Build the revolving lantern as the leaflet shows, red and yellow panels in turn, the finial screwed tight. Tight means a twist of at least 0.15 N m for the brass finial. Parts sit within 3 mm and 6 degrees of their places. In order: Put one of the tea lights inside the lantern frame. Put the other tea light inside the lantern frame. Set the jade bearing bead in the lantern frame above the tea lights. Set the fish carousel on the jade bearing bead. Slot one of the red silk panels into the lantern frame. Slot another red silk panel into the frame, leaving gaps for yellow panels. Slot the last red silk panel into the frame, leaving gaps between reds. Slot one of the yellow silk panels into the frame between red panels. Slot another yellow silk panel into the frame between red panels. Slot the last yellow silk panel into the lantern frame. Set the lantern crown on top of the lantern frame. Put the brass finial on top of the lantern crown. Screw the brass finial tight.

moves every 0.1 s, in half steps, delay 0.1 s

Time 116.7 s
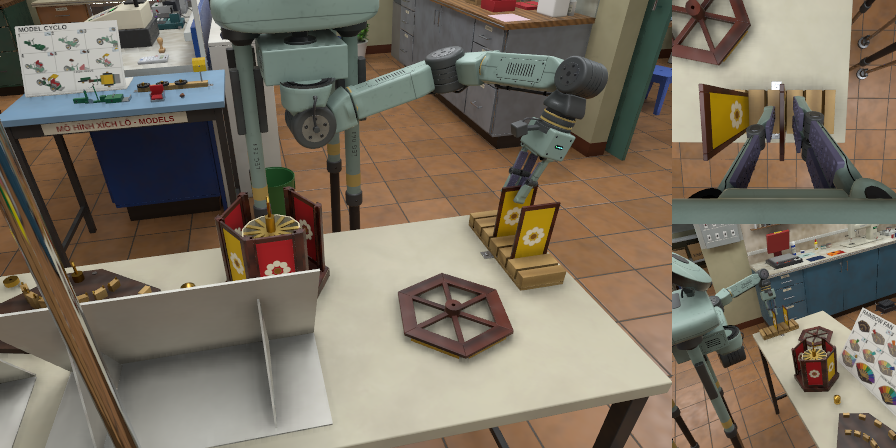C532 R591622471466594494482500598022e566579551

hold
R500500500
hold
hold
hold
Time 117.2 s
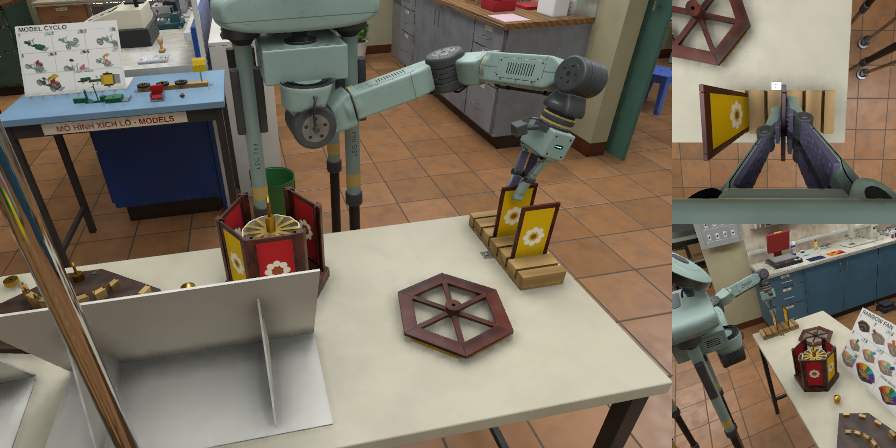C532 R590622471466594494482500598005e566579551

hold
R502500499500500500500
hold
hold
hold
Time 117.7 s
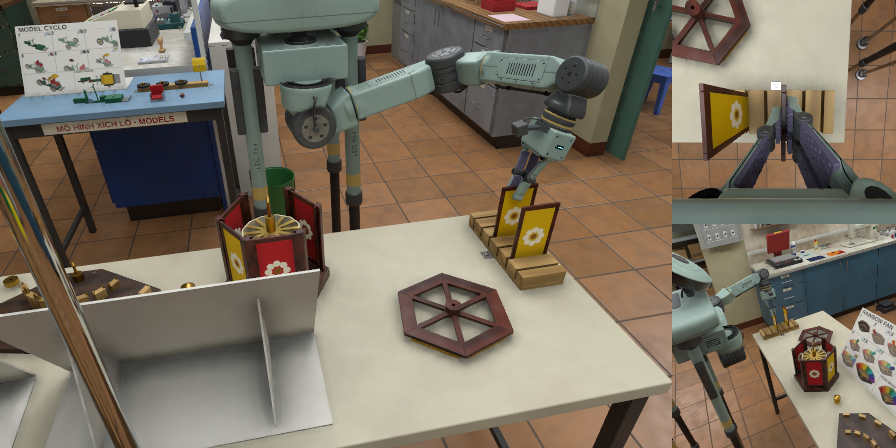C532 R591622471466594494482500598004e566579551

R500482500
R497462499500498500500
R489432496500492500500
R476418491500484500500
R446426483500478500500
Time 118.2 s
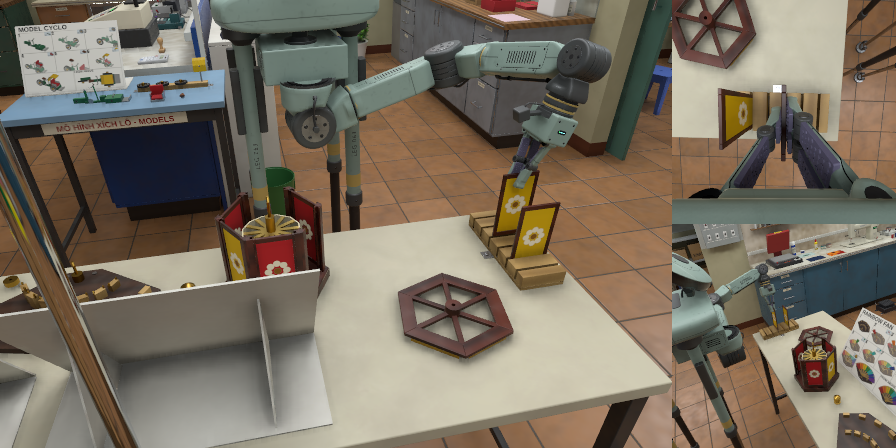C532 R588610470467594492477500597004e564574550

R417444477500474500500e479456525
R402460470500474500500e485474525
R397462468498474501500e492490517
R396466466499474503500e500504509
R394466467499474503500e499498503
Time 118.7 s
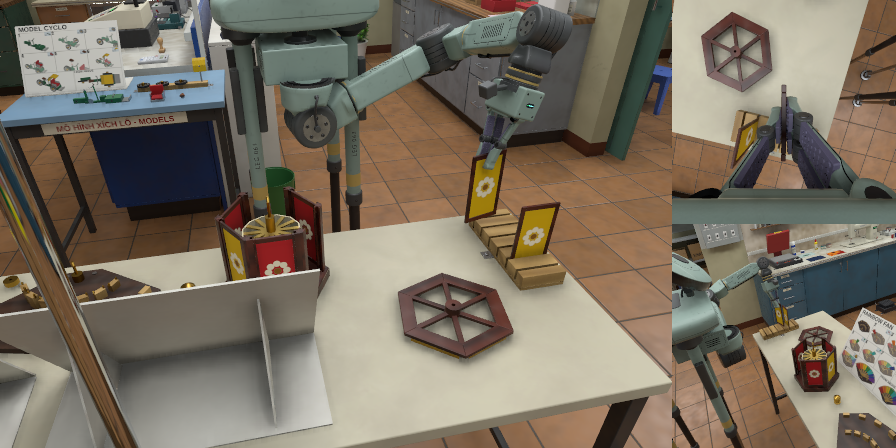C532 R564598462470594485455500589004e561567555

R397466468499476503500e501498493
R397466468498476501500e502500486
R399466467498474501500e507504472
R399466467499474503500e503492468
R397466468501476502500e505492458
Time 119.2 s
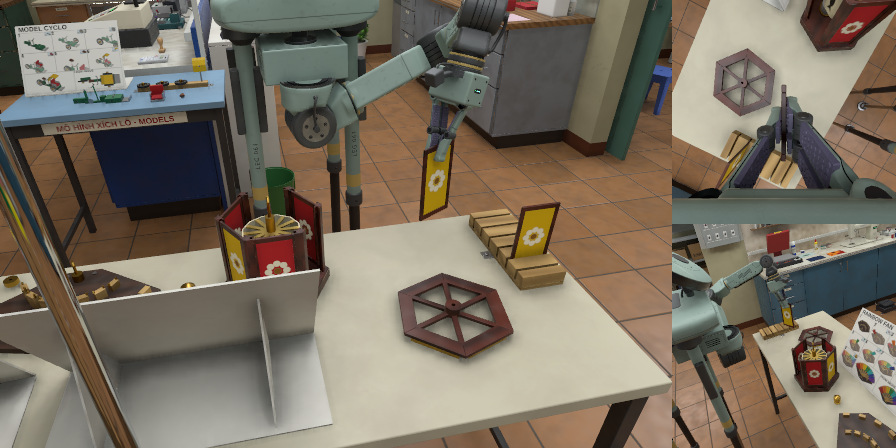C532 R540589455474594478437501578004e561567552

R397466468501476502500e505496445
R395464469498474501500e505498434
R400466469498474501500e497486435
R400464469498474501500e492482426
R397466468501474502500e487484411
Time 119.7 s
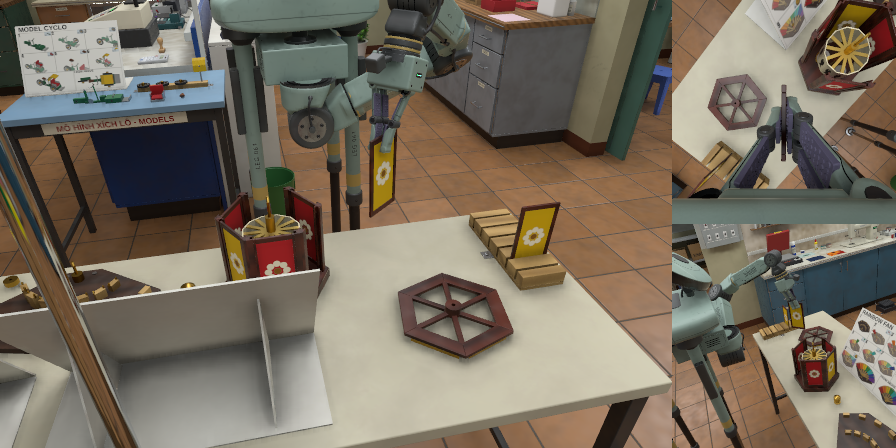C532 R514580446480594473421501562004e561564538

R400466469501474502500e479480408
R399468467500474500500e473480400
R402476470498474501500e468480407
R412492472498474501500e468488416
R446512483498478501500e479496450
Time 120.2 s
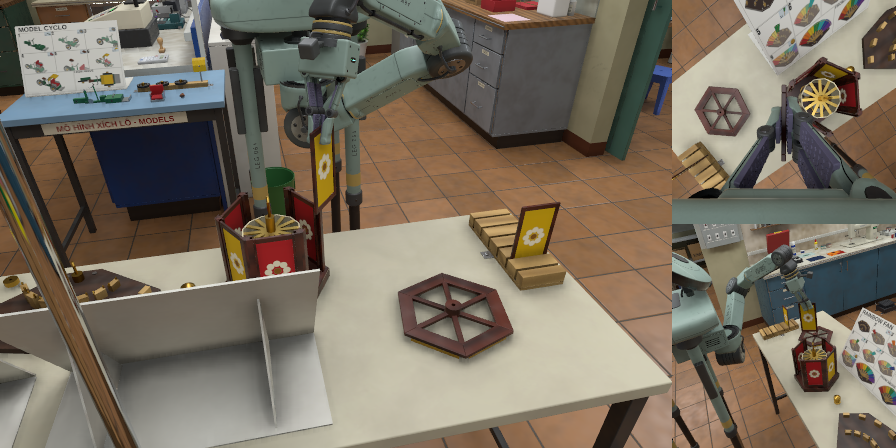C532 R488573438486594469409501542004e555558513

R477524493500486500500e495504480
R496522500501492502500e506512493
R500514500e506516489
R499506498500498500500e503512492
hold
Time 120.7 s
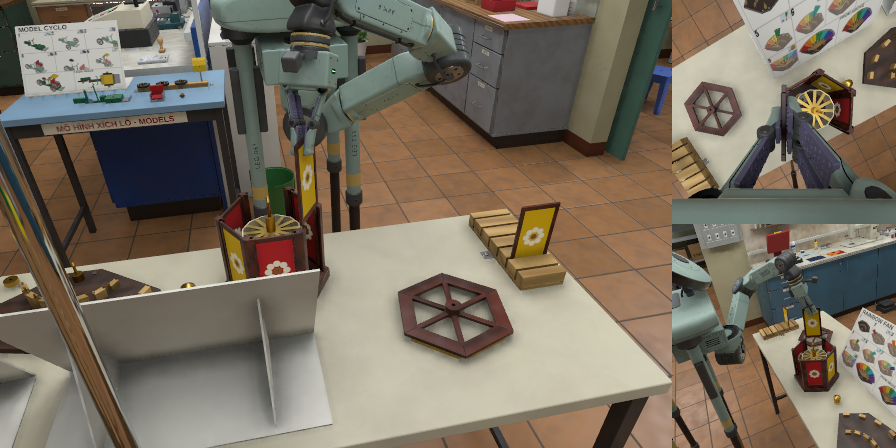C532 R483577436489594468405500533004e553559506

hold
hold
R501502502
hold
R499506503
R500508500
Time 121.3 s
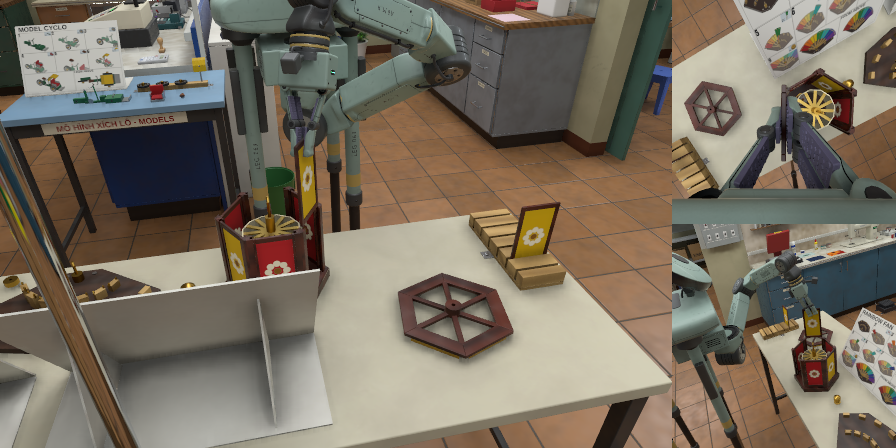C532 R483577437489594468405501532004e553560505

R500508500
R500506500
R500506500
R500506500
R500504500
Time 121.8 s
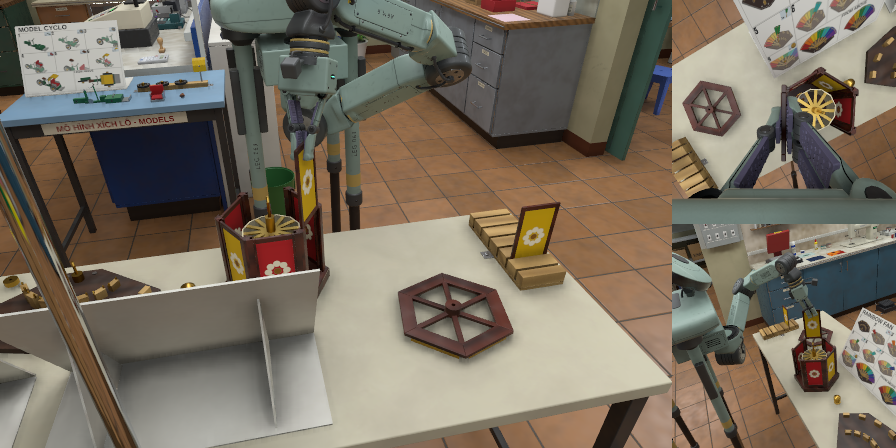C532 R483579437489594468405501532004e554561506

hold
hold
R500518500
R500542500
R500570500
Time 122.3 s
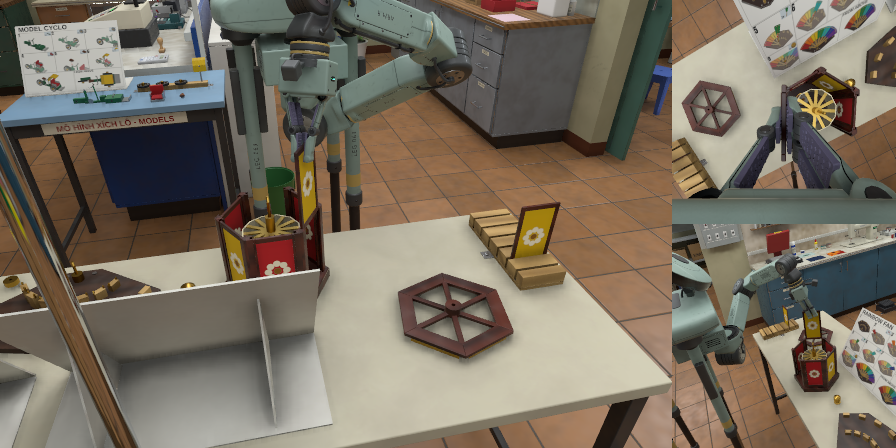C532 R483581437489594468405501532004e554561506

R500588500
R502600499
R500600500
R501596502
R501580502
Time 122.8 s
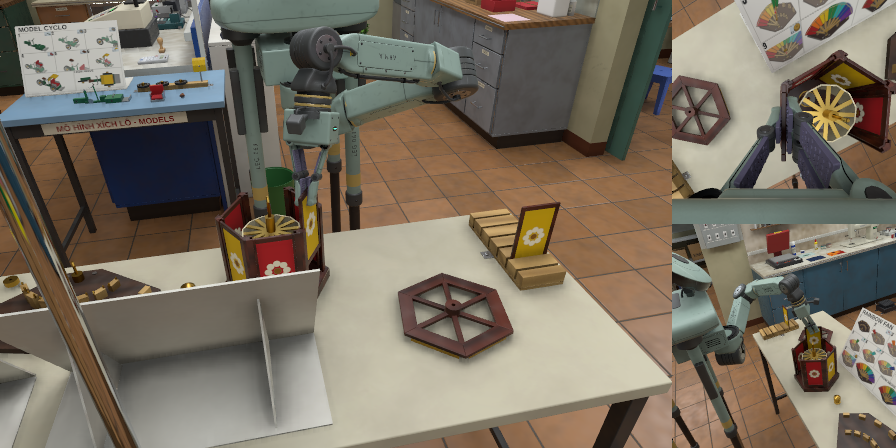C532 R483604437489594468405501532004e560571507

R500560500
R500538500500500500510
R500518500500500500508
hold
hold
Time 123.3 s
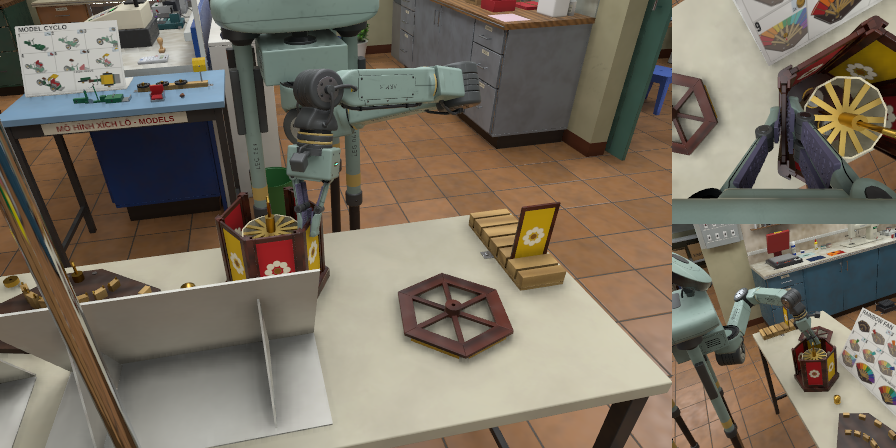C532 R483618437489594468405500532014e562577507

hold
hold
R500482500
R500462500
R500434500500504500500e493482494
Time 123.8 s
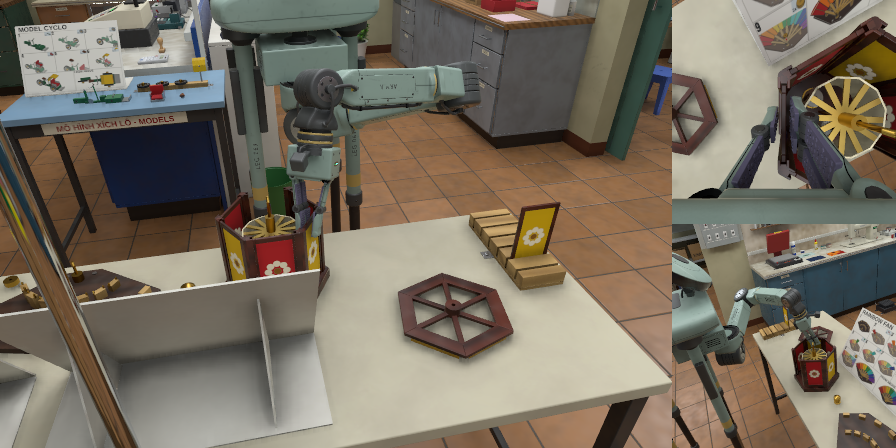C532 R483615437489594467405500532014e561575507

R507416501502510499500
R530416504504520498500
R559436508504528498508
R585468511504530498500
R603496512505530497500
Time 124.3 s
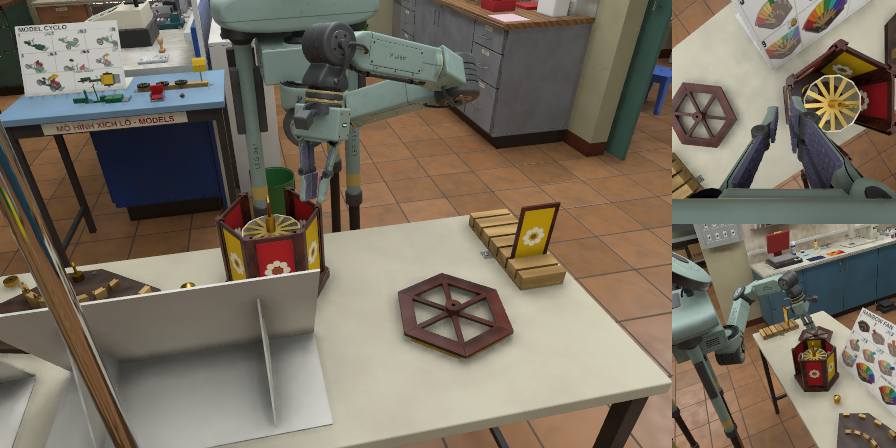C532 R488598438486595471410501544015e561574509

R609512511505528497500e525542554
R609514511505526496500e520520566
R611514515505526496500e512496574
R606514515505526496500e507486572
R607514512503526497500e505494557
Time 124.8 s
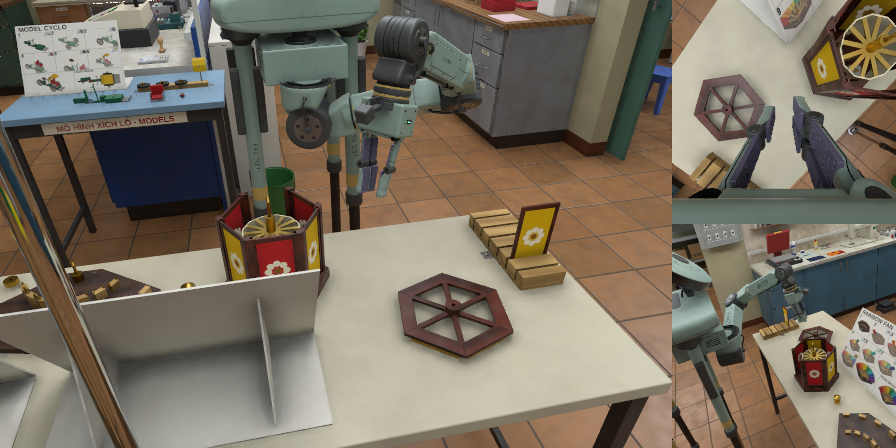C532 R516599441481596479424500565022e567582524

R607514512503526497500e500492544
R610514513502528495500e499490536
R608514514502528495500e496484530
R608514514502526495500e496484524
R607514512502526495500e494480516
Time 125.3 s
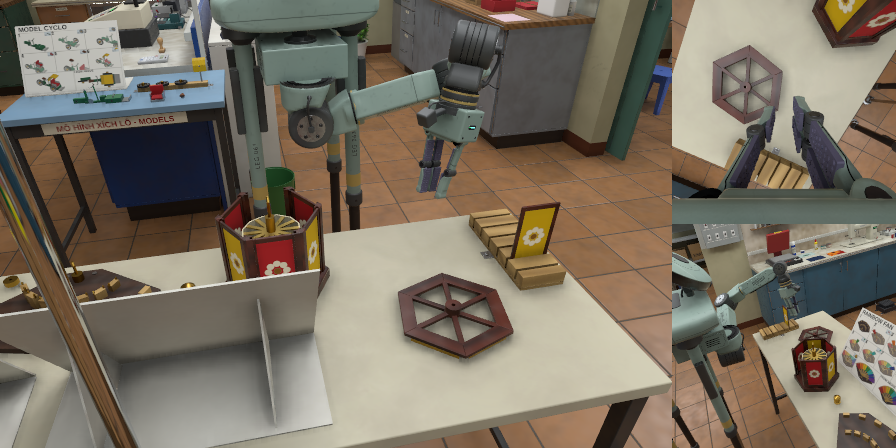C532 R544603445479597486442500582022e567579536

R609512511502528495500e494480505
R607512512502526495500e497492495
R608514514501526493500e498490490
R605514513501526493500e496484486
R603512512501526493500e497490479
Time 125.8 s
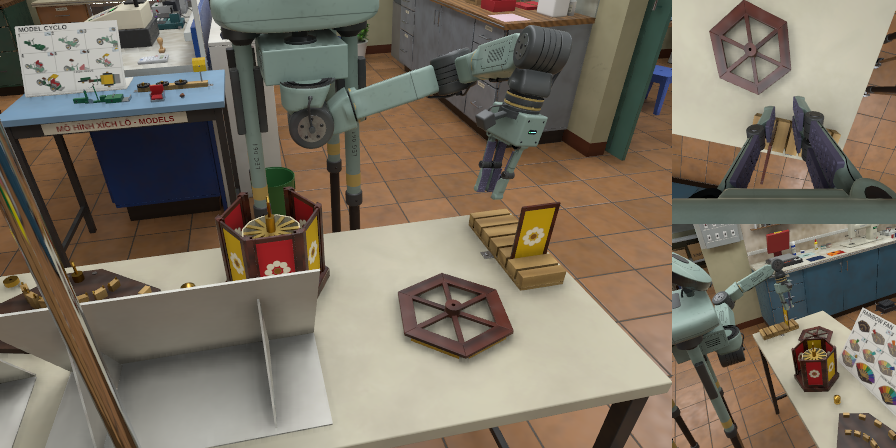C532 R572606449480598492463500593022e566576537

R595512509502524495500
R576510507502520495500
R553506504500514496500
R527502501
R508502498
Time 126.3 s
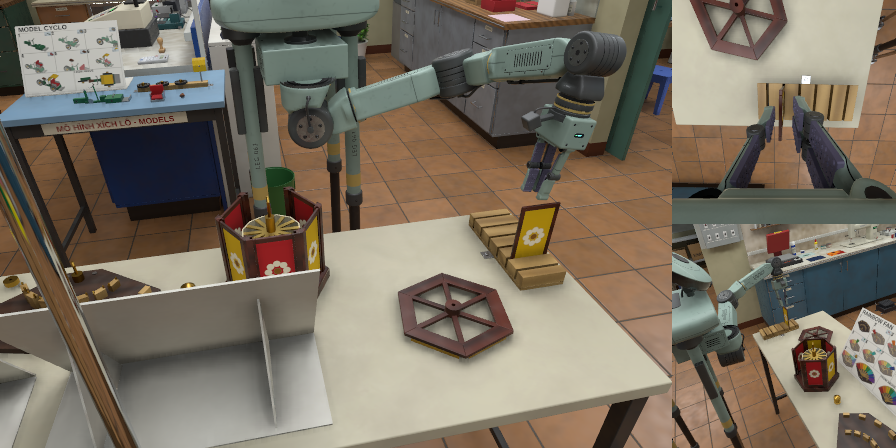C532 R593609452482598497481500598022e566576531

hold
hold
R500516500
R500534500
R500554500e506518513
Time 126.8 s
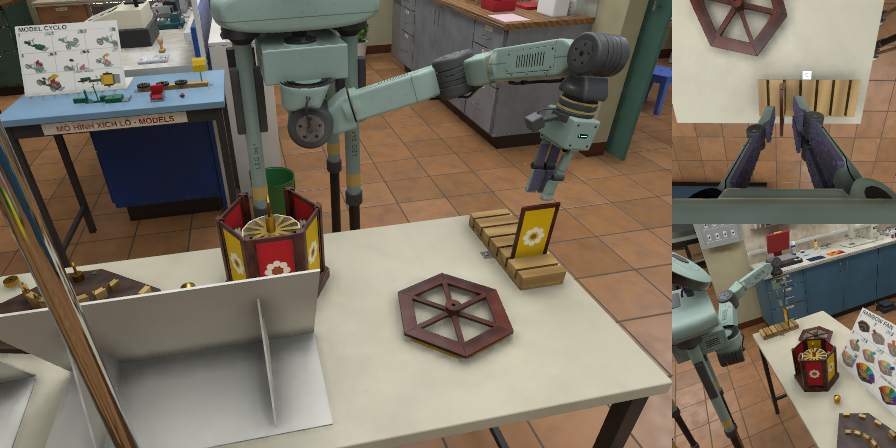C532 R594611452483598497482500598022e567578531

R500560500e504508514
R500550500e501502513
R500534500
R500518500
hold
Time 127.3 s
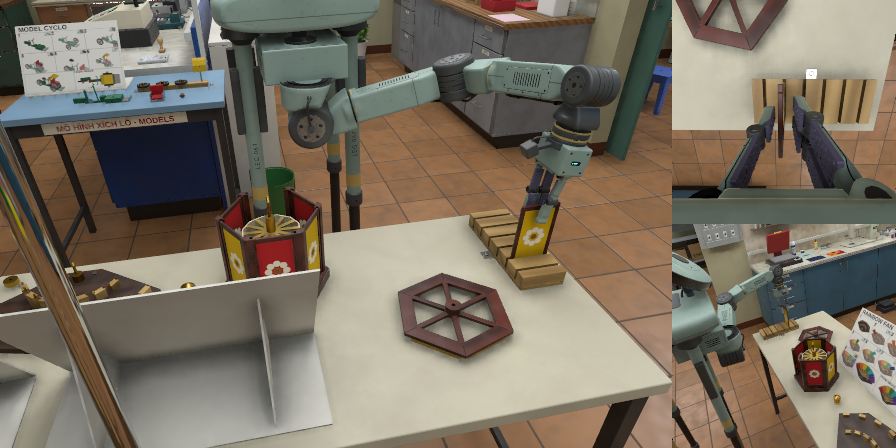C532 R594623452483598497482500598022e567580534

hold
R500500500500500500478
hold
hold
hold
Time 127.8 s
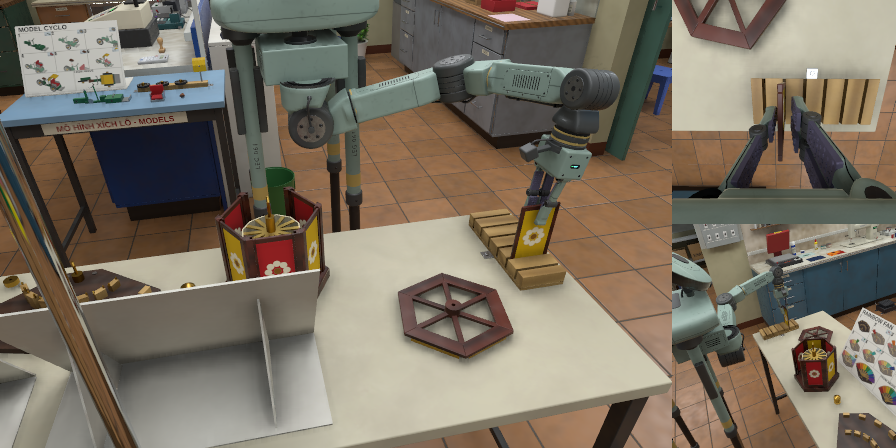C532 R595623452483598497482500598014e567580534

hold
hold
hold
hold
hold
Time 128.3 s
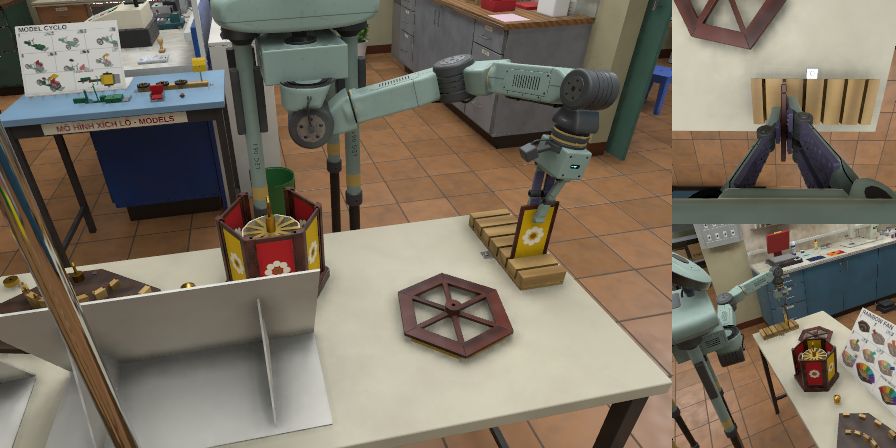C532 R595623452483598497482500598004e567580534

hold
R500482500
R497460499
R491432500
R481414502
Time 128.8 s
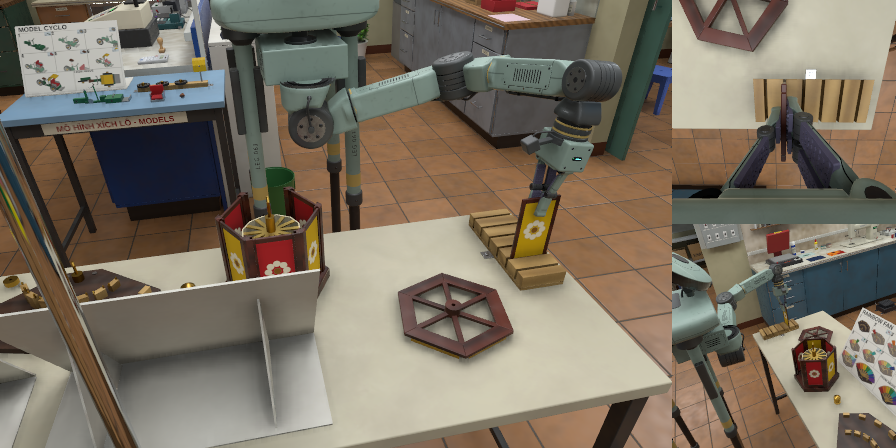C532 R594616452483598497482500598004e566576533

R453412504
R426426508
R410438511
R406442511
R403446510e494488516
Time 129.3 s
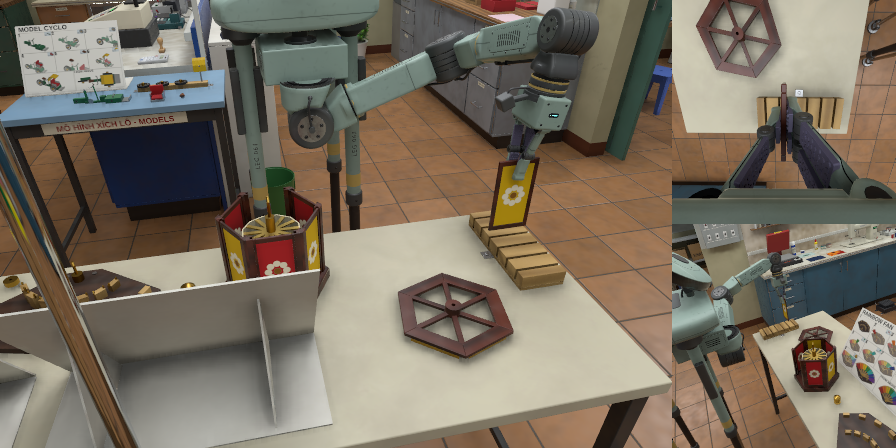C532 R576597453484599497482500598004e562566537

R401450510e498496510
R399456511e499498507
R397462510e499498503
R392468510e499498498
R391474511e499498494
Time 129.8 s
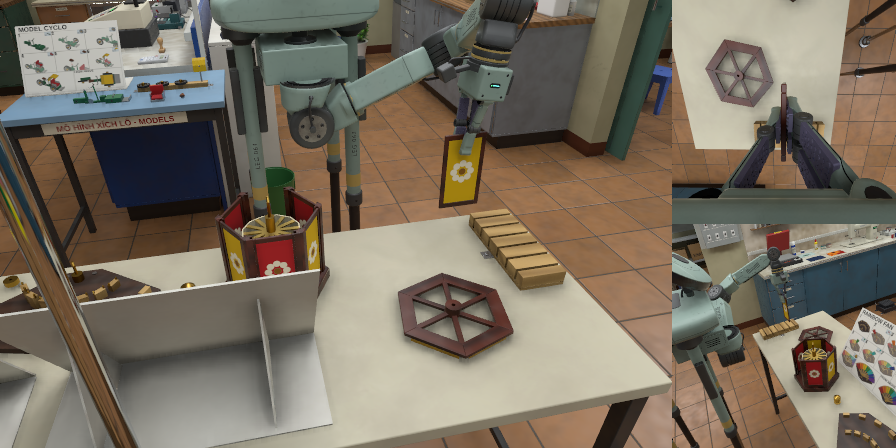C532 R552586456484599496482501598004e562565539

R391476511e500500487
R388480510e500498480
R388484510e498494477
R389488512501498502500e495490476
R387490513e493488470
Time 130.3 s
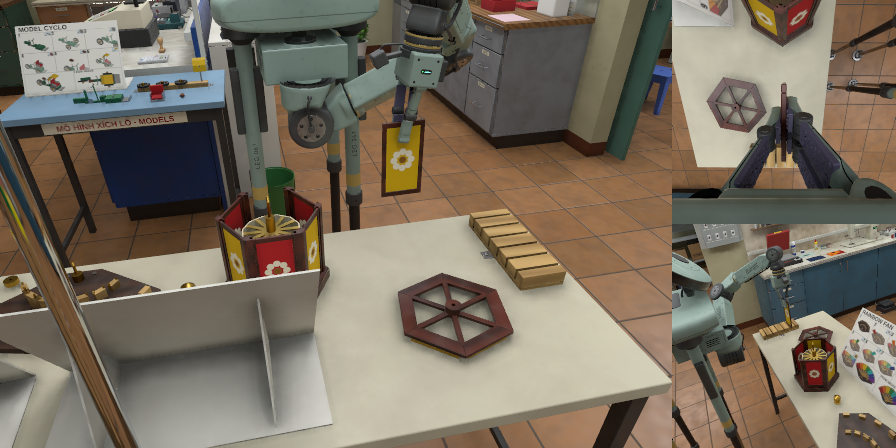C532 R524581458484599497482500598004e561563536

R388490510e495494456
R388490510e493494446
R386492511
R386492511
R387490513e473468451
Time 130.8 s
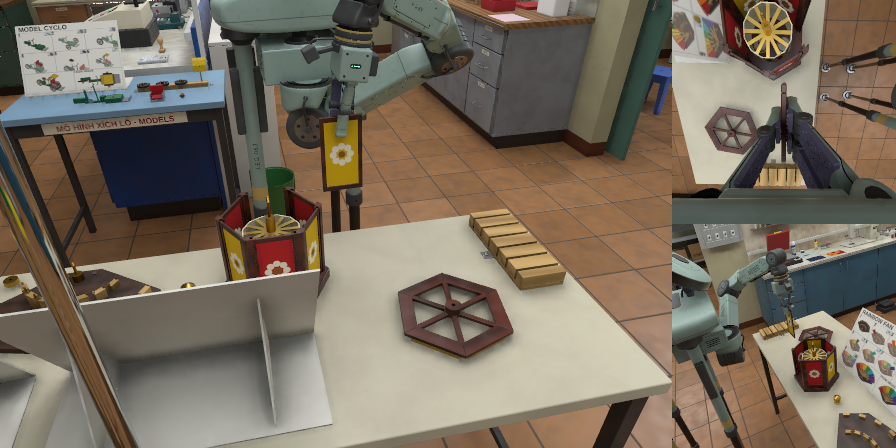C532 R493578461484599497481500598004e557557523

R386490511e476490421
R388492510e472498405
R392492510e463498405
R401494510e460496413
R431506508e472510429
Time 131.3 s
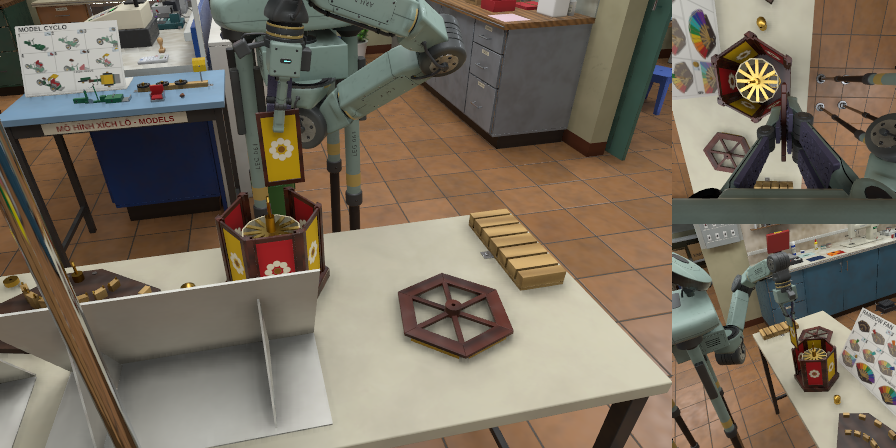C532 R465576464484599497481500598004e548554501

R464518503e488514459
R489518501e500512487
R496510500498500501500e501504497
hold
R499502498
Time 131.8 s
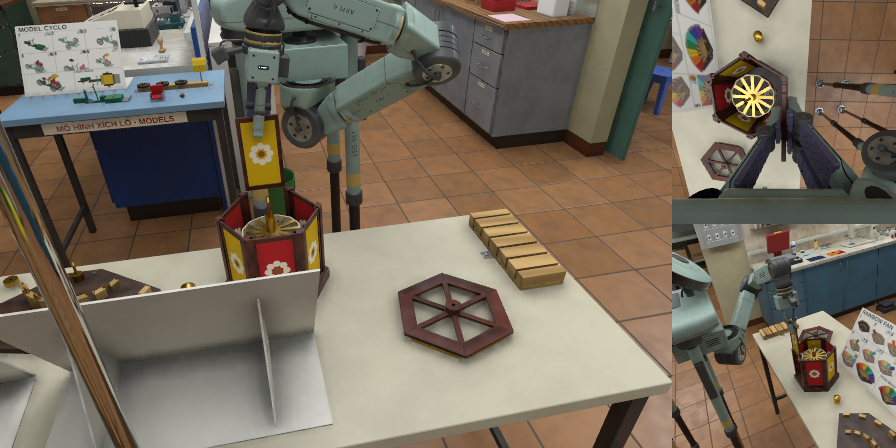C532 R459579464483598496481501598004e547556496

hold
R500500500
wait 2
R500502500
R500506500
R500508500
R500508500
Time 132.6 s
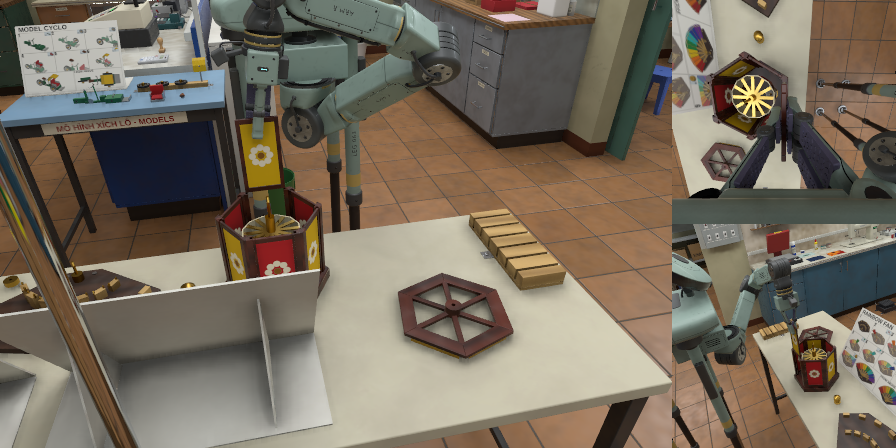C532 R459580464483598496481501598004e547557496

R500506500
R500506500
R500506500
hold
R500502500
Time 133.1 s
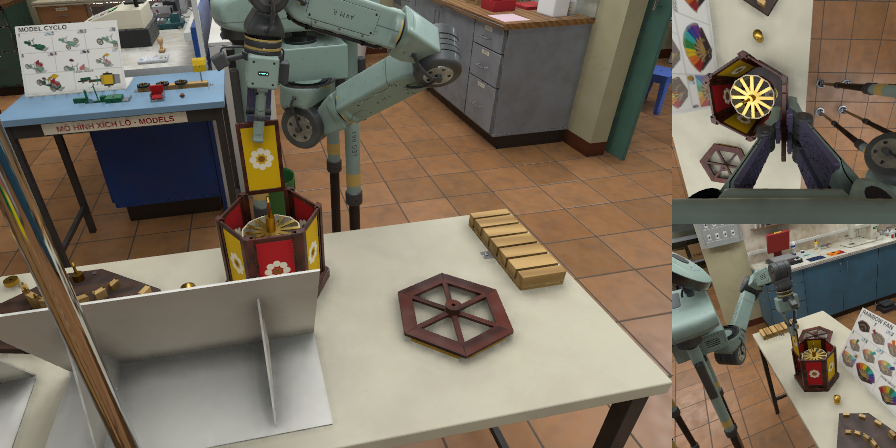C532 R459582464483598496481501598004e547557496

hold
hold
R500518500
R500540500
R500570500
R502588499
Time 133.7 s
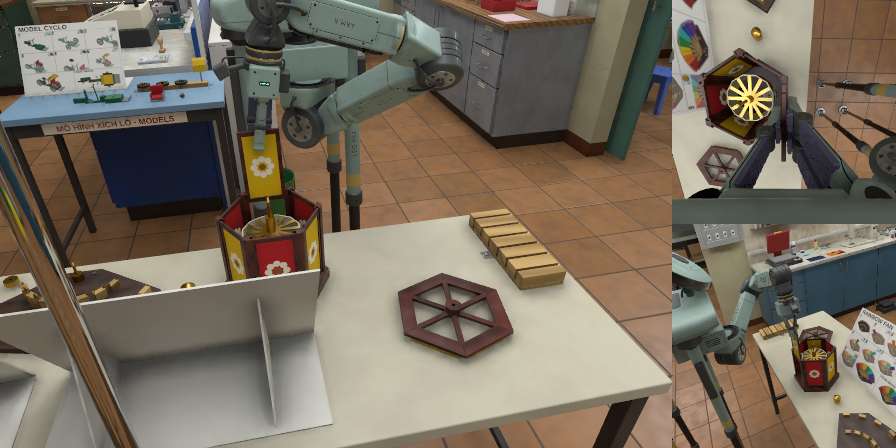C532 R459587464483598496481501598004e548559496

R502602499
R500600500
R500594500
R501580502
R501556502
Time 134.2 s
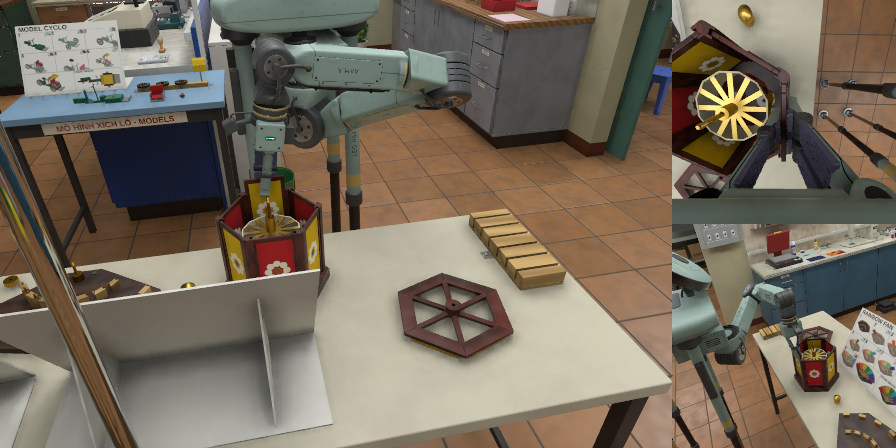C532 R459613464483599496481500598004e553569495

R500536500500500500510
R502516499500500500508
R502506499
hold
hold
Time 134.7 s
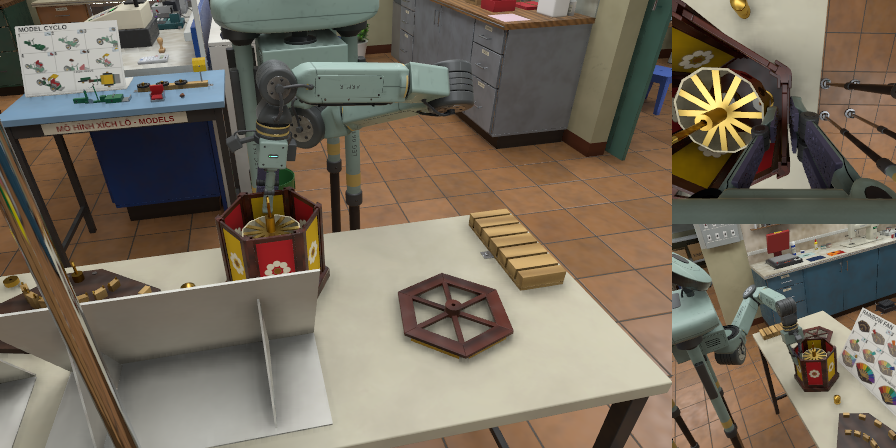C532 R460620464483598496481501598014e555573494

hold
R500480500
R500458500
R500428500500498500500
R507410497501494497500
R530408484501490497500
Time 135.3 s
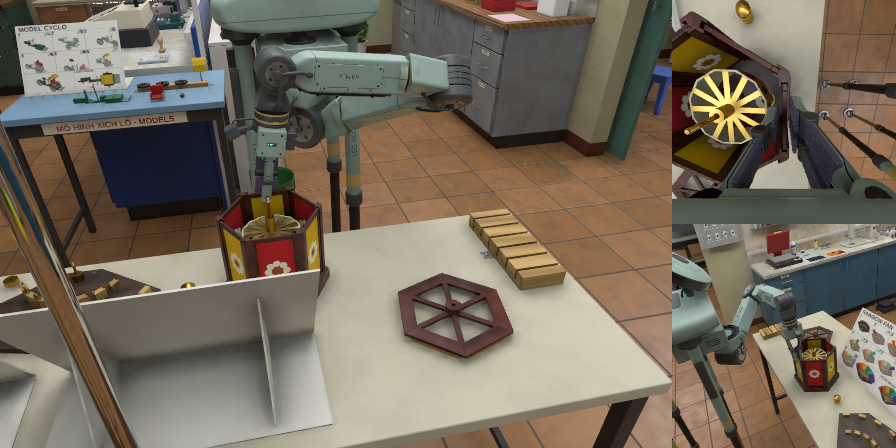C532 R460609464483598496480501598014e553568496

R556422468502488495536
R580450454502488495500
R595472447502488495500
R604486443500488496500
R602494444500488496500
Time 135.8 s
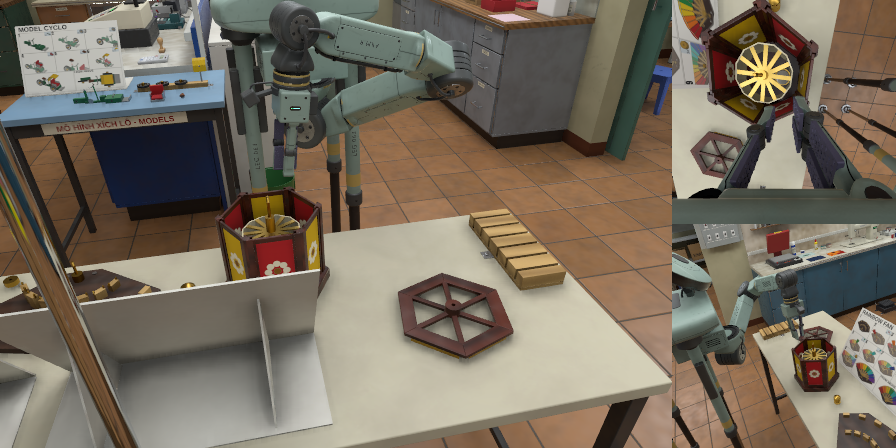C532 R475594456487599496471500596026e555567501

R604502443502488495500
R602514444502488495500
R598526446502486495500e511500528
R596538447501486493500e507488534
R595548447501486493500e509500524
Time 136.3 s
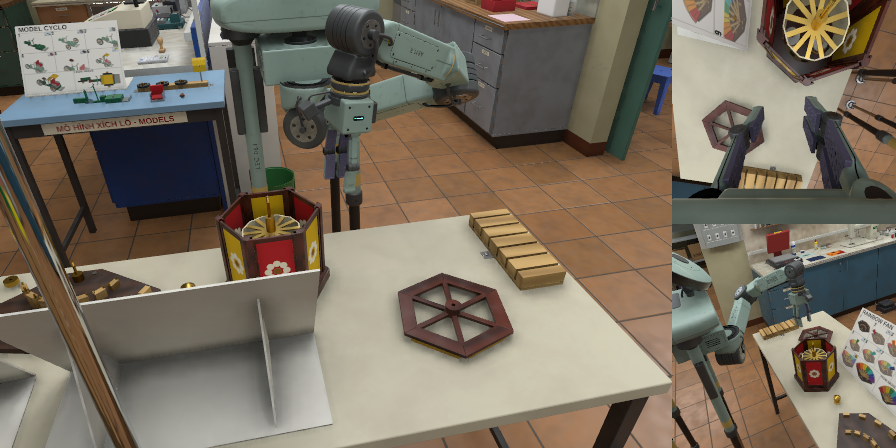C532 R501596442490599497461499592050e560572507

R589556450500488496500
R587564451500488496500
R581570456501488493500
R577574458501488493500
R577576458502488495500
